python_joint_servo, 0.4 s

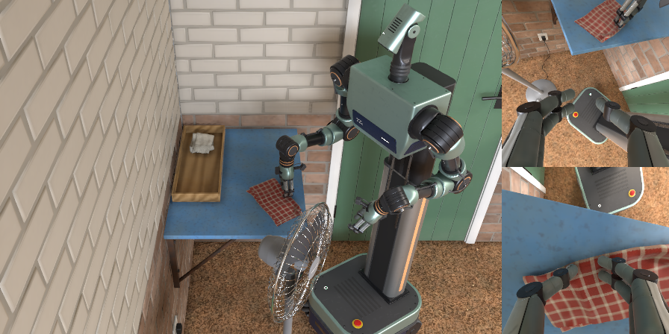R joints -20 9 121 7 -101 -69, 304 -271 838, 0 -2 -100, 28 96 -2, 28, tips 0 -20 144, 12 26 146, -12 26 146. L joints -38 -5 144 29 -96 41, 249 104 941, 17 -54 -82, -80 -56 20, 30, tips 0 24 146, 12 -23 147, -12 -23 147. Torso joints 800. Base. Camera 1283 1107 2322, -40 -67 -63, -86 51 -1
right.servo_j([-0.347, 0.157, 2.117, 0.129, -1.770, -1.208])
right.gripper.move(0.028)
right.move_thumb(0.000, -0.020, 0.144)
right.move_index(0.012, 0.026, 0.146)
right.move_middle(-0.012, 0.026, 0.146)
left.servo_j([-0.661, -0.087, 2.506, 0.515, -1.668, 0.710])
left.gripper.move(0.030)
left.move_thumb(0.000, 0.024, 0.146)
left.move_index(0.012, -0.023, 0.147)
left.move_middle(-0.012, -0.023, 0.147)
torso.move(0.800)
base.move(0.000, 0.000, 0.000)

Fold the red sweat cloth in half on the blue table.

right.servo_j([-0.353, 0.153, 2.180, 0.081, -1.816, -1.293])
right.gripper.move(0.000)
right.move_thumb(0.000, 0.006, 0.134)
right.move_index(0.012, 0.003, 0.140)
right.move_middle(-0.012, 0.003, 0.140)
left.servo_j([-0.661, -0.088, 2.506, 0.514, -1.669, 0.709])
left.move_index(0.012, -0.023, 0.146)
